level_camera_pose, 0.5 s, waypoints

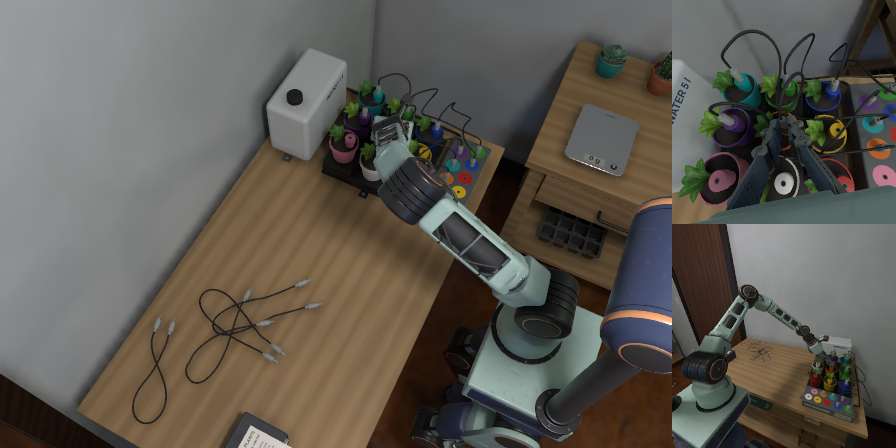R 163 1353 1063, 13 76 63, 98 1 -21, 12. Base. Camera 1511, 0 87 50, 100 0 0
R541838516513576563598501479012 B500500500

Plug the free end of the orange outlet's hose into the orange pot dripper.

R541847515513580559598499479000
